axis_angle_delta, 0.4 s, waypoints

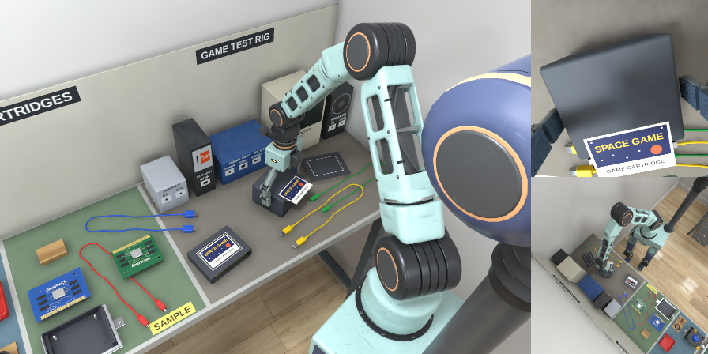R 480 -171 49, 0 0 -100, 18 -98 0, 138. Base. Camera -37 451 965, 46 -50 -73, -71 -70 3

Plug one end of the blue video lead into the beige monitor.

position: 0.3 0.6 5.5; rotation: 0.12 -0.12 -0.98 3.3
base: 0.0 0.0 0.0
